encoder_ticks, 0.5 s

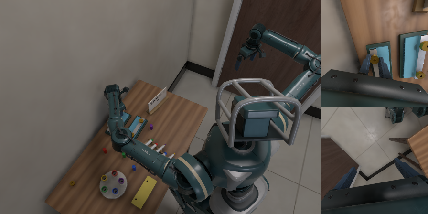R joints -3 113 14 102 115 -95 17, 367 -445 245, 0 0 -100, 0 100 0, 110. L joints 91 25 -100 50 98 -82 117, 620 239 52, 0 -1 -100, -100 -6 0, 24. Torso joints 300. Base. Camera -98 441 1158, 46 -31 -83, -58 -81 -2
2015,3335,2204,3210,3355,971,2236,110,3080,2337,908,2614,3158,1112,3379,24,300,0,0,2048

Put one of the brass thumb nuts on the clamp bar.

2016,3339,2203,3208,3358,971,2235,110,3074,2342,925,2623,3140,1108,2667,13,298,0,0,2048
